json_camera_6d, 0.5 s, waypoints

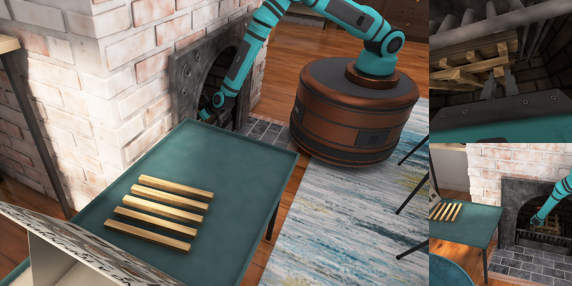R -101 -120 1552, -65 35 68, -47 52 -71, 19. Base. Camera 1100, 3 -80 -60
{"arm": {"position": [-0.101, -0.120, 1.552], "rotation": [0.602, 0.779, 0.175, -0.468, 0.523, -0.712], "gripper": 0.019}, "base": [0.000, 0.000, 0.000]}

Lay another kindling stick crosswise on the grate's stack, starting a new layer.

{"arm": {"position": [-0.102, -0.111, 1.560], "rotation": [0.602, 0.779, 0.176, -0.466, 0.522, -0.715], "gripper": 0.034}, "base": [0.000, 0.000, 0.000]}
